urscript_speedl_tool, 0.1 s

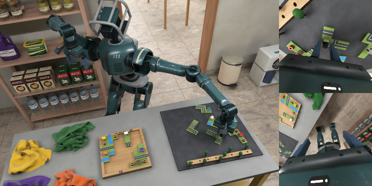R -406 685 987, 0 100 0, -87 0 49, 110. L 398 1047 717, 0 100 1, -81 0 58, 28. Base. Camera 1090, -5 69 72, 100 8 0

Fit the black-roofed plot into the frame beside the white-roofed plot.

speedl(in_tool([0.000, 0.000, 0.000, 0.00, 0.00, 0.00]), a=5) # right
rq_move(0) # right
speedl(in_tool([0.000, -0.001, 0.029, 0.00, 0.00, 0.00]), a=5) # left
rq_move(190) # left
set_base([0.000, 0.000, 0.00])
